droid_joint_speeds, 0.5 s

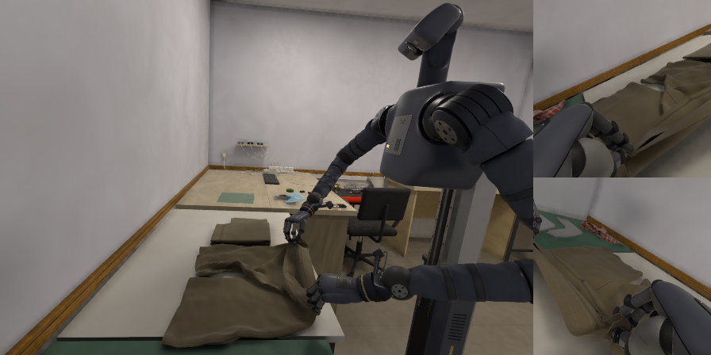R joints 27 58 -81 101 49 3 14, 393 -142 85, 6 42 -90, 73 60 33, 0, tips 18 46 121, 26 58 126, 5 56 125, -12 51 122, -27 53 110. L joints -38 23 -10 113 12 -10 21, 329 186 75, 33 -34 -88, -94 0 -35, 0, tips 11 -51 120, 21 -55 126, 4 -58 128, -13 -47 122, -28 -49 109. Torso joints 877. Base. Camera 430 800 532, 10 -98 -20, -99 -11 6

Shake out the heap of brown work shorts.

[-0.38, -0.13, 0.86, 0.26, -0.14, -0.64, 0.25, 1.00, 0.000, 0.000, 0.000, 0.000, 0.000, 0.000, 0.000, 0.000, 0.000, 0.000, 0.000, 0.000, 0.000, 0.000, 0.000, 0.22, 0.09, 0.12, 0.38, 0.10, -0.65, 0.10, 1.00, 0.000, 0.000, 0.000, 0.000, 0.000, 0.000, 0.000, 0.000, 0.000, 0.000, 0.000, 0.000, 0.000, 0.000, 0.000, 0.000, 0.000, 0.000, 0.000]
